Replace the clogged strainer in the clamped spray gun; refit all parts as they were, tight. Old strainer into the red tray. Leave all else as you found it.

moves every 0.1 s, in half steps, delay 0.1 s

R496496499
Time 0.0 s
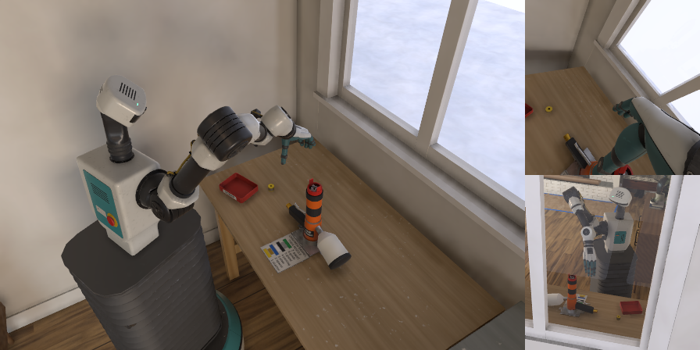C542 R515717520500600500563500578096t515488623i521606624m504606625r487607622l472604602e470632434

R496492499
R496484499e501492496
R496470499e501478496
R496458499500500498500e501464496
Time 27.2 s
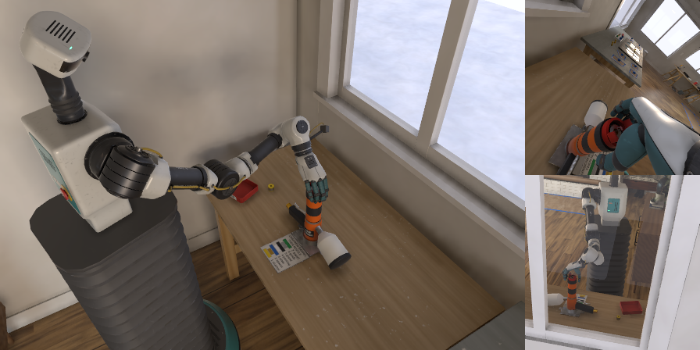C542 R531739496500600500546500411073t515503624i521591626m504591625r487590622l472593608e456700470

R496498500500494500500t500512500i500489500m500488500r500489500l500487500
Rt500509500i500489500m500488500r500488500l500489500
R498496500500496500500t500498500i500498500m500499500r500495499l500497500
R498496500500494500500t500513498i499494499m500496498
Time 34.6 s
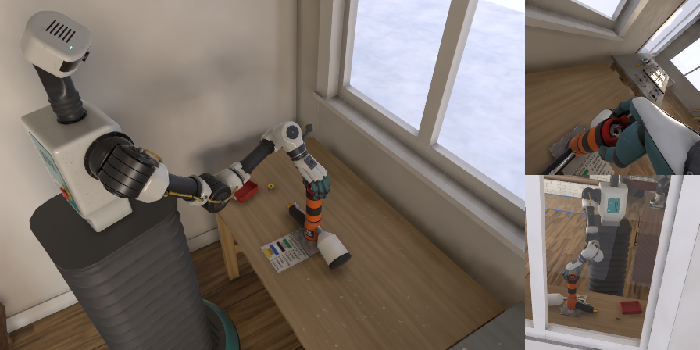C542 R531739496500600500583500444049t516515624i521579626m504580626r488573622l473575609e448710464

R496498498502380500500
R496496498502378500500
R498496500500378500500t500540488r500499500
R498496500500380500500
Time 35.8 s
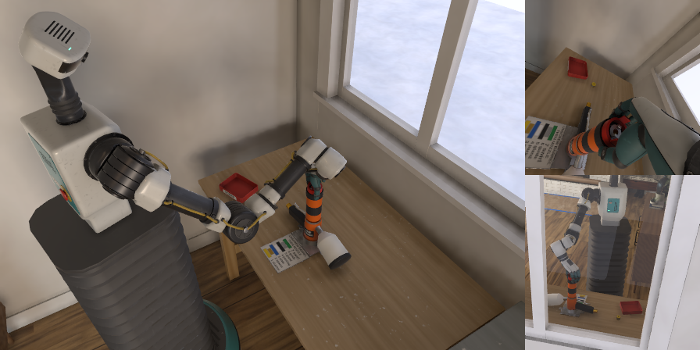C542 R530739495501600499471501596049t516515624i521578625m504579625r487571621l473574609e472705437

R502494502500418500500
R500492502500434500500
R496490500498452502500
R494488498498474500500
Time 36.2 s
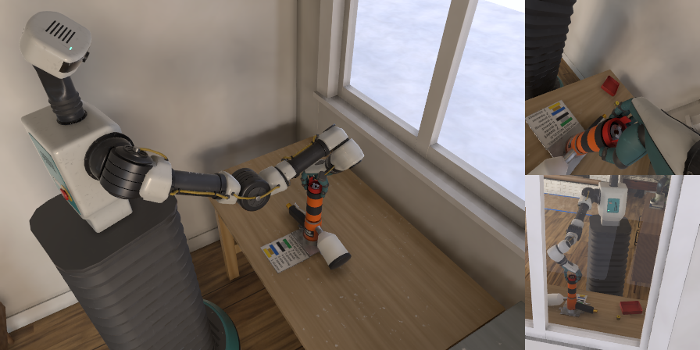C542 R531738495500600500424500565049t514515624i521578625m504580625r487572622l473574609e480689451

R494486498500490500500
hold
Rr501495499
hold
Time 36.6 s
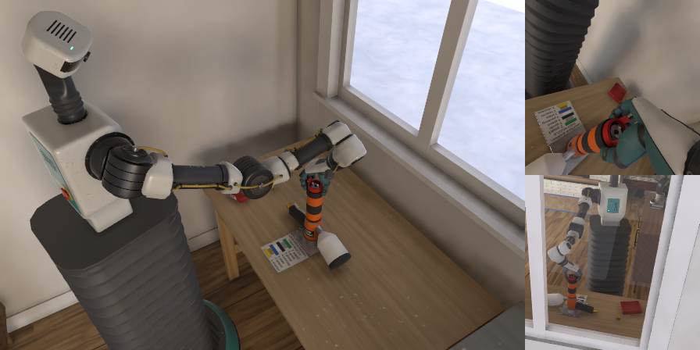C542 R531738495500600500417500555049t513515624i521578625m504580625r487572622l473574609e481684454

R496494502
hold
Rt504539488
hold
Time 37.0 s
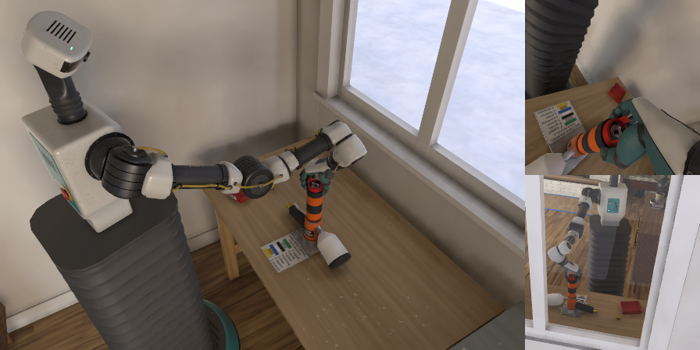C542 R531737495500600500417500555049t513515624i521578625m504580625r487572622l473574609e481684454

R496490498500504500500
R496480498500514500500
R496468500500524498500
R494460500500530498500
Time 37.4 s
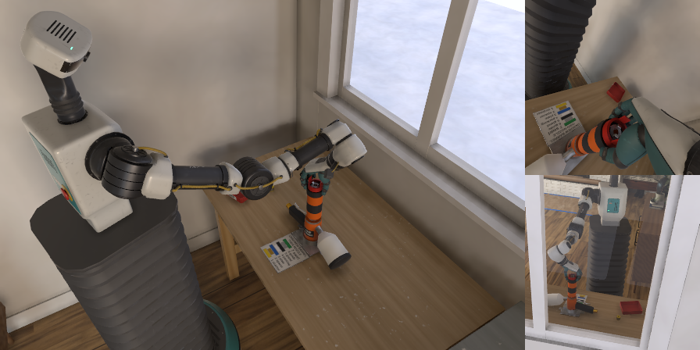C542 R531736495500600500419500558049t514515624i521578625m504580625r487572622l473574609e481686453

R494454498500534500500
R496452498500538500500
R496452500500538500500
R498454500500538500500
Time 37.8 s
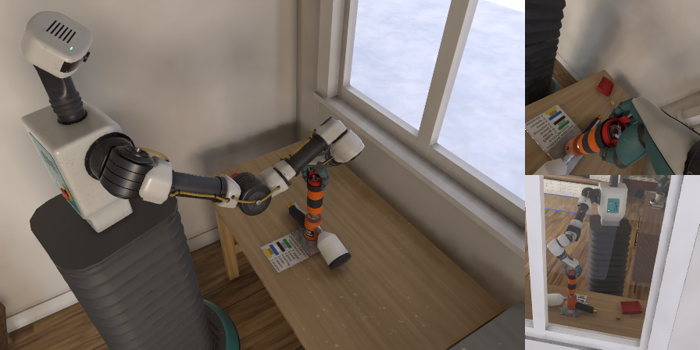C542 R531729495500600500434500575049t514515624i521578625m504580625r487572622l473574609e479693446

R496454502500538500500
R496454500500538500500
R496452500502538500500
R496454500502538500500
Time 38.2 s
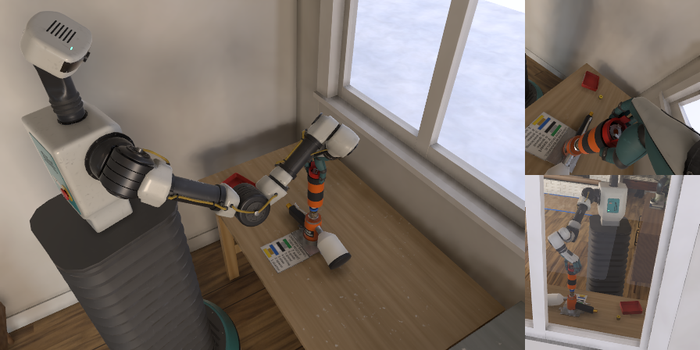C542 R531720495500600500456501590049t514515624i521578625m504580625r487572622l473574609e478697440

R496454500500538500500
R496454500500536500500
R498452502500536500500
R498454500500538500500
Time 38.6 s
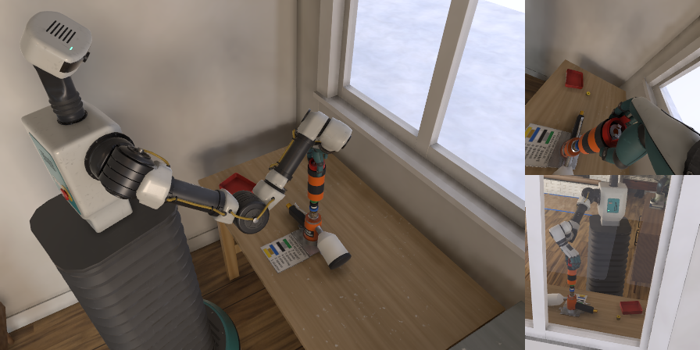C542 R531712495500600500481500598049t514515624i521578625m504580625r487572622l473574609e478699436

R490450502500532500500t504540488m500486497r500497499
R476444505500518500500
R455454512
R431486519r501495499
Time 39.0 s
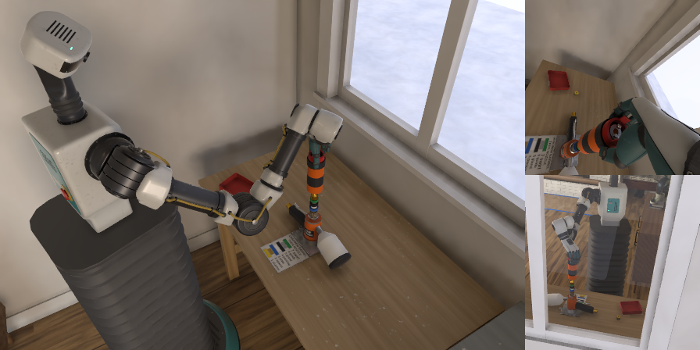C542 R529703495500600500501500600049t515515624i521578625m503580626r487572622l473574609e477700436

R417526524
R415556524
R421572523
R429582519
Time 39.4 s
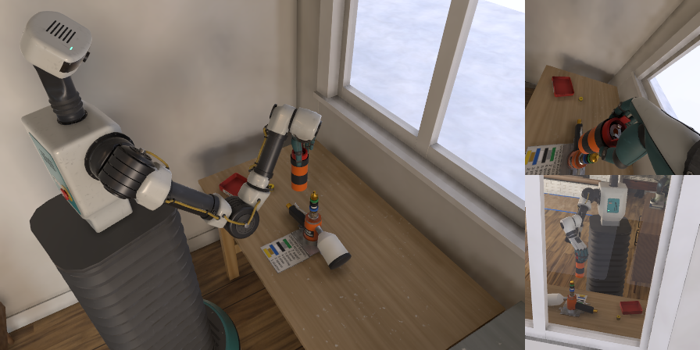C542 R515706500500600500501500600049t515515624i521578625m503580626r487572622l473574609e468708439

R435588517
R443594514
R449596512
R457600512
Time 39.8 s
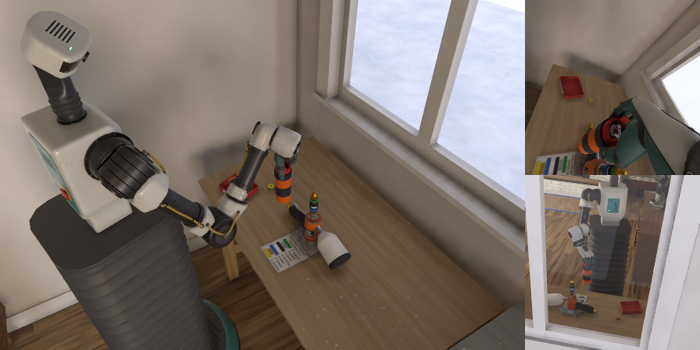C542 R502725503500600500501500600049t515515624i521578625m503579626r487571622l473574609e451719440

R464602510
R470604509
R476604505
R484604503
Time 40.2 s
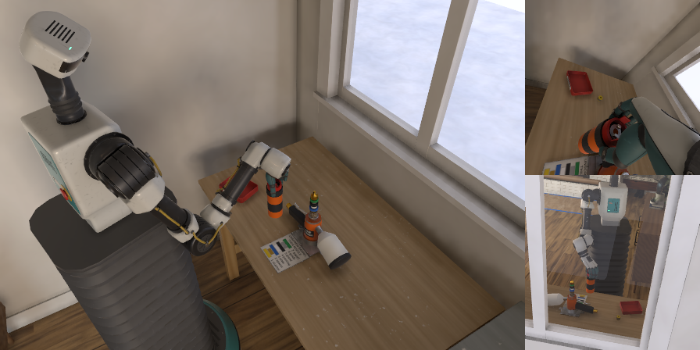C542 R495746505500600500501500600049t515515624i521578625m503579626r487571622l473574609e438725439

R490594502
R494574500
R496548500
R498524500
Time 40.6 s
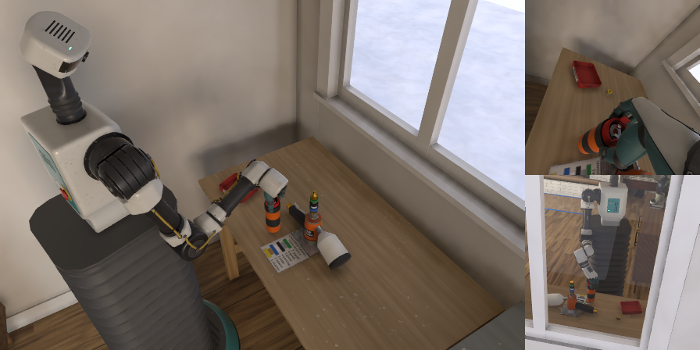C542 R493765506499600500501500600049t515515624i521578625m503579626r487571622l473574609e432727436

hold
hold
hold
hold
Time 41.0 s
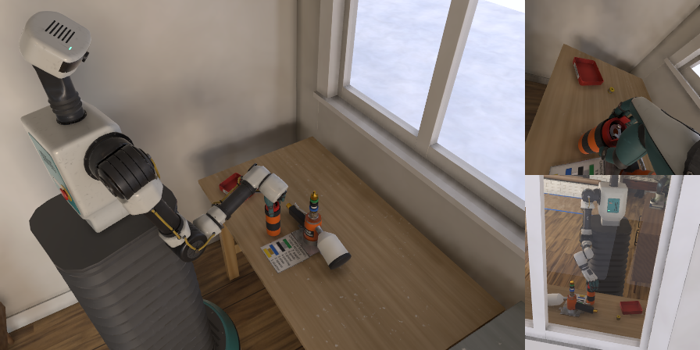C542 R493769506500600500501500600049t515515624i521578625m503579626r487571622l473574609e432727436

R498506502
R498514502
R498512502
R498504500
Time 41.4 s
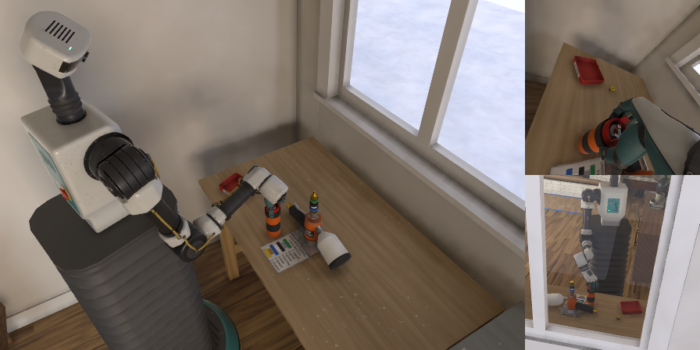C542 R493771506500600500501500600049t515515624i521578625m503579626r487571622l473574609e432727436

hold
hold
R498500500500498500500t500521496i500488498m501493498r500498500
R500500500500494500500t500499500i500499500m500499500r500501500
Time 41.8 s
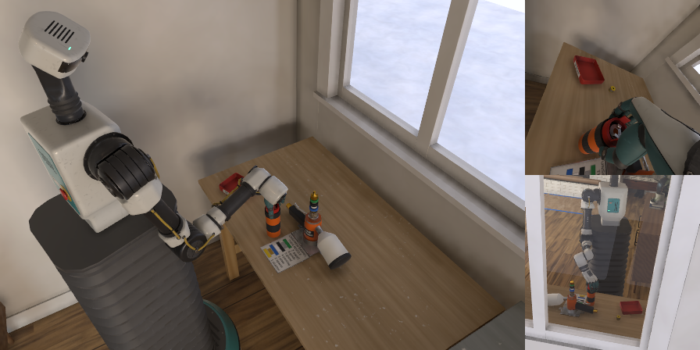C542 R493771506500600500501500600049t515515624i521578625m503579626r487571622l473574609e431727436

R500500500500494500500t500498500i500502500m500502500r500502500l500502500
R500500500500494500500t500497500i500504500m500504500r500504500l500505500
R498500500498494500500t500490499i500510500m500511500r500515500l500513500
R498494502500494500500t500479499i499521500m500519500r500523500l500519497
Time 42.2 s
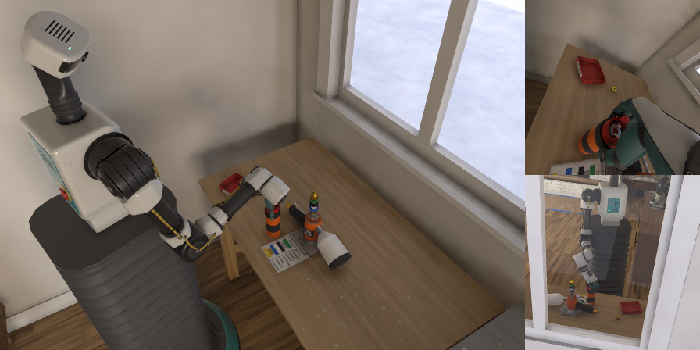C542 R494772505500600500497500600057t516511624i522582625m504583626r487575622l472578610e433727436

R496470502500502500500t500486500i499514500m500512500r500519499
R498446502500512500500t499494500i500505499r500510499
R498430502t499502500
R498430500i500499500
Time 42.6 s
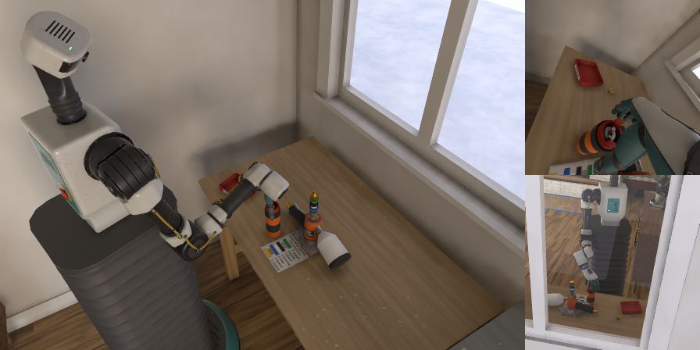C542 R493765506500600500500500600087t515495624i521597625m503597626r487597621l472595607e432727436

R498450500t500501500
hold
hold
hold
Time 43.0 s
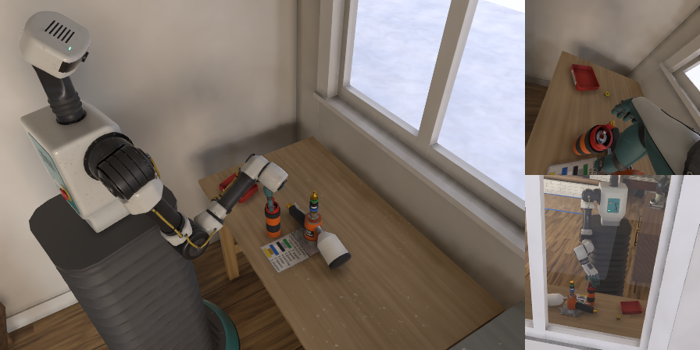C542 R493758506500600500501500600085t515496624i521597626m503597626r487597621l472595607e433727437

hold
Rt500498500i501503500m501501500r500493500l501499501
Rt500495500i502506500m502504500r501467492l502482503
Rt500493499i502507499m502507500r502448470l506453492
Rt500494499i502505499m502508500r502456454l506446466
Rr501480457l503468452
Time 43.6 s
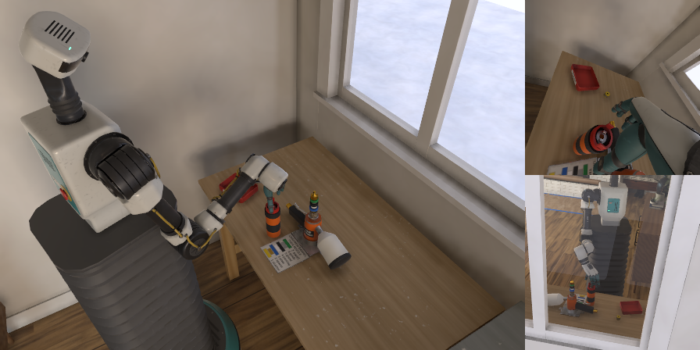C542 R493758506499600500501500600096t515491624i523604625m505601626r488560610l476571609e433727437

Rr501496476
Rl500503487
Rl500501497
R498484496500512500500t500511501i500488501m500488499r500500499l501500498
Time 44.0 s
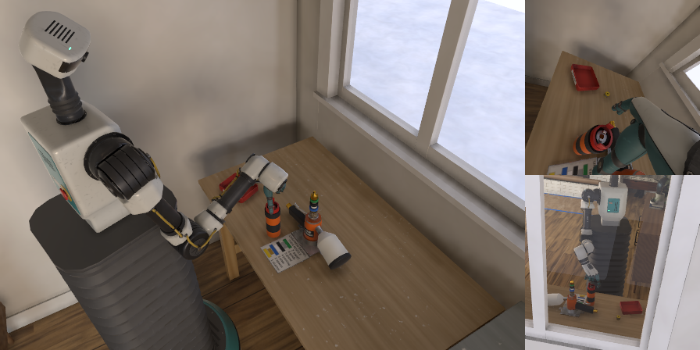C542 R493758506500600500501500600096t515488623i524606624m506606626r490540568l478539562e433727437

R499462488500534500500r500500499
R501440474500558498500t500514501i500488500m500489500
R506424454500580498500t500512500i500490499m500488500
R513416440500592500500t500512500i500489500m500488500
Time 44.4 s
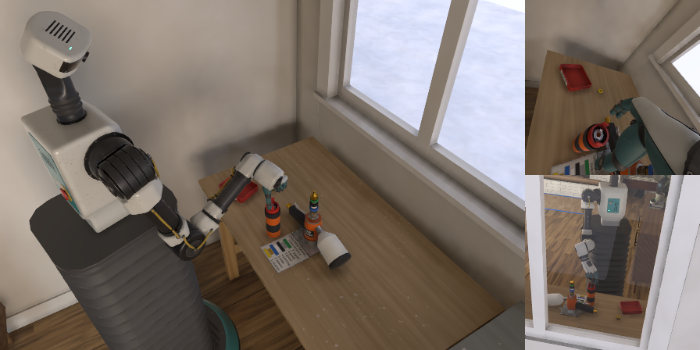C542 R494752503500600500521500598078t515500624i524592626m506594625r490540566l479539560e429727437

R519416433500598500500t500512500i500488500m500488500
R527418433498598500500t500511500i500487500m500488500
R535420437498598500500t500510500i500495500m500490500
R546418446498598500500t500502500i500495500m500495500
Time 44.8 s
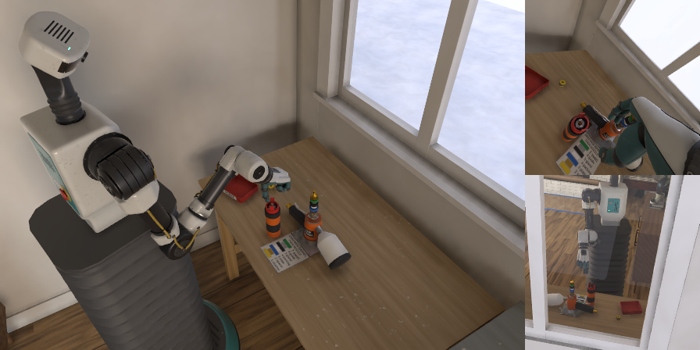C542 R498736490500600501576499565048t515515625i524577625m506579625r490540566l479539560e421728440

R558420458498598500500t500503500m500497500
R571430479498598500500t501503500r500500499
R584444506498598500500t501516497i499492499m500492498r500500497l500500498
R585470528498594500500t500505499i500497499m500497499r500500499l500500499
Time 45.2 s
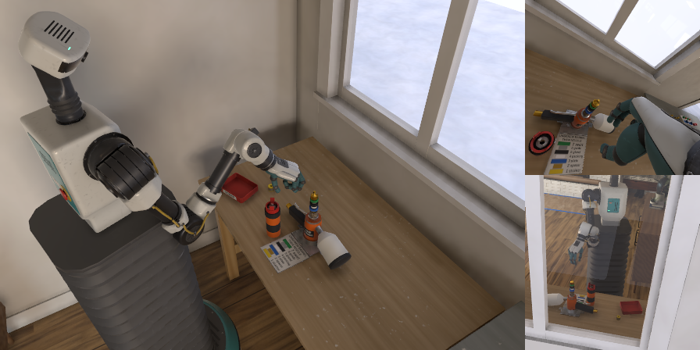C542 R509721482500600501600500503037t515520625i524572625m506572625r490540566l479539560e431723451

R576496543498588500500t500497500i500502500m500502500r500500501
R562520549498580500500l500500501
R546538544500576500500t500495501m500503501
R534552538500574498500
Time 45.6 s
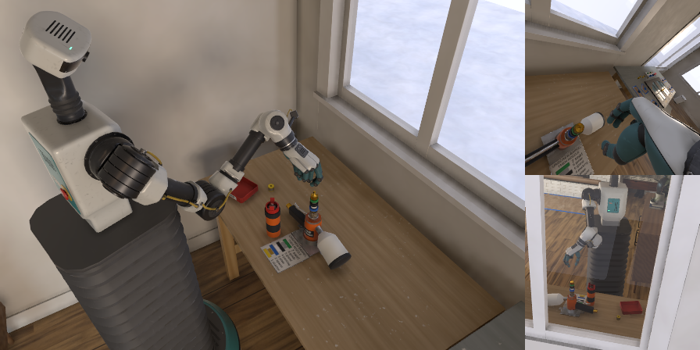C542 R524720489500600500584500445033t515523624i524571625m506571624r490540566l479539559e446711463

R525562529500572498500
R513568521500570498500
R505572512500570500500
R502568504500564500500
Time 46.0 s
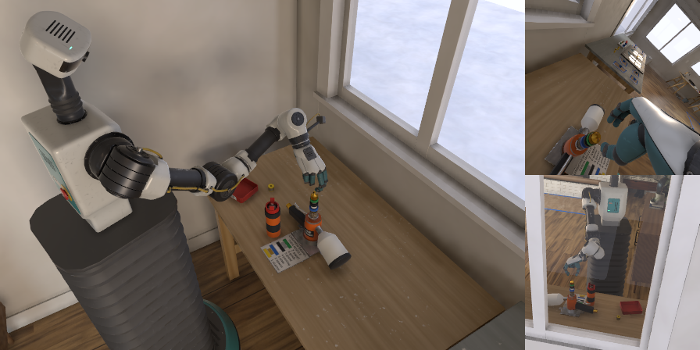C542 R530732495500600500547500412036t515521624i524572625m506572625r490540566l479539560e455700471

R498556500500554500500
R496538498502536498500
R494516498502518498500
hold
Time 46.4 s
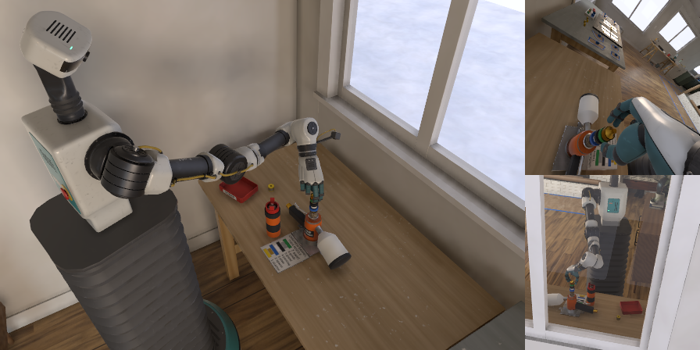C542 R531744496500600500512500401036t515521624i524572625m506572625r490540566l479539560e462688475

R496496500
hold
hold
R498496500500498500500t500506500i500496500m500496500
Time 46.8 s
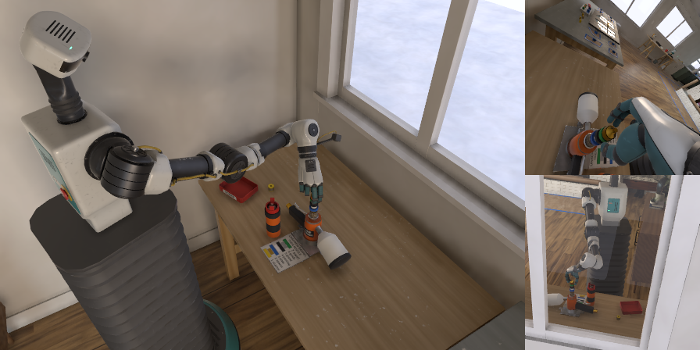C542 R531745496500600500510500400036t515521624i524572625m506572625r490540566l479539560e463688475

R496496500500496500500t500513500i500489500m500488500
R496496498500496500500i500489500m500488500
Rt500503500i500499500m500499500
R496496500500498500500t501511496i499498498m500497497r500501498l500501498
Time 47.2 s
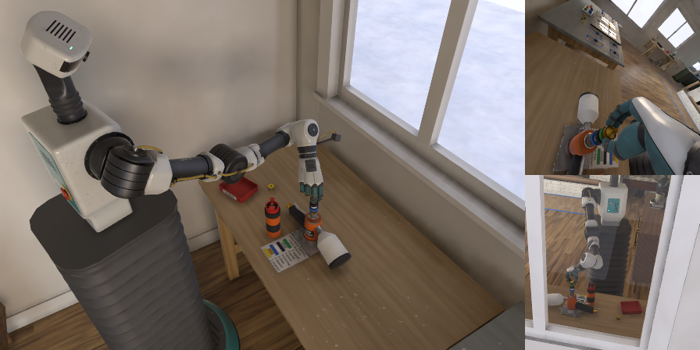C542 R531745496500600500512500401020t515530625i524564626m506564626r490540566l479539560e462689475

Rt502520492i499494497m499492495r500500497l501500497
R496496500500496500500t502523492i499490497m499490496r500500497l501501497
R498494498500494500500t502521492r500500497l501501497
R498494498500486500500i498490497m500490496r500500497
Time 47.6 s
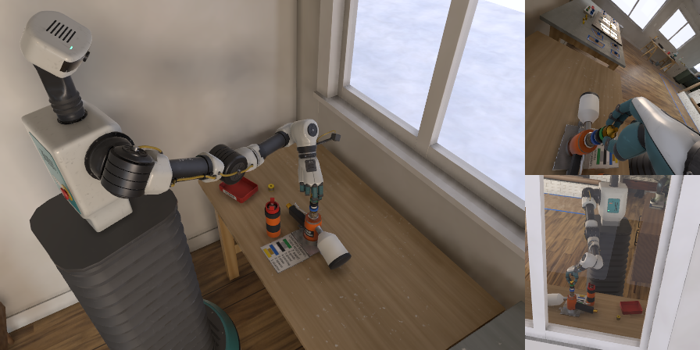C542 R531745496500600500513500401017t516532624i524564624m506564624r490540563l479539557e462690474

R498494498500480500500r500500497l500500498
R498494498500470498500t501521492r500500497l500500498
R498494498500462498500
R498494498500456500500t499521492r500501497l500501498
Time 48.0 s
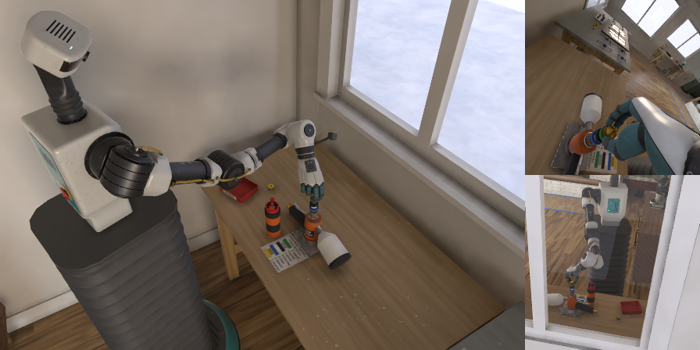C542 R531745496500600500526500403017t517532624i523563625m505563624r490540560l479540554e459695473

R498494498500448500500
R498496500500426500500
R498496500500404498500t495521492m500492497r500501499l500501499
R496496498500392498500
